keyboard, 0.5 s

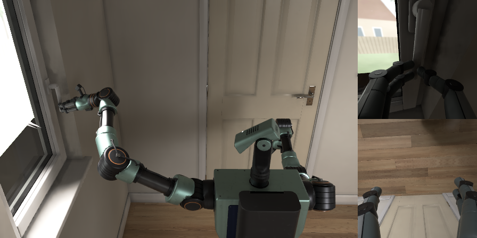R 529 1151 1524, 0 100 0, -100 0 4, 126, tips 0 -75 146, 12 74 147, -12 74 147. L -524 660 1310, -93 25 27, 27 -4 96, 3, tips 0 8 144, 12 -13 146, -12 -12 147. Camera 2039, -1 49 87, 100 3 0

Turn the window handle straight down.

R> a1 w1 L> d27 r9 s18 k2 x1 index 0 -6 2 middle 0 -8 3
